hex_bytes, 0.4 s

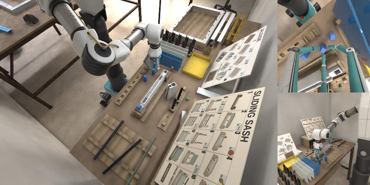R 56 732 616, 0 100 -1, 99 0 -15, 32, tips 0 -22 199, 19 11 199, -19 11 199. Base. Camera 1590, -6 86 51, 100 7 0

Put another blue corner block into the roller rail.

800800800800800800DE58008368007CB7EA8008487DA802800800800
